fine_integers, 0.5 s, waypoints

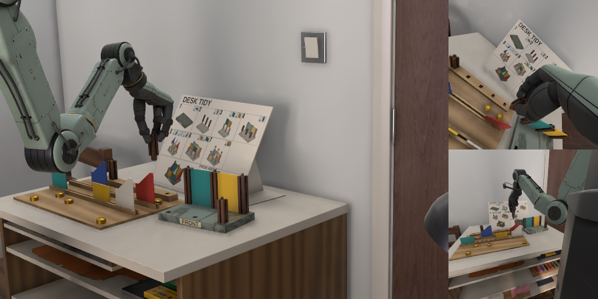R 367 487 201, 0 0 -100, 70 71 0, 15, tips 20 38 148, 31 72 149, 8 72 149, -14 51 67. Base. Camera 451 -1491 581, 6 98 -21, 100 -6 -4
36736,48713,20061,11858,29077,-8,1459,1958,3807,14773,3129,7152,14948,791,7202,14940,-1424,5134,6724,0,0,0

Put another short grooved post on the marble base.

45787,32194,11896,10698,29472,-138,40,2139,5313,14337,2968,6293,14664,801,6523,14684,-1427,5137,6716,-16,0,-1
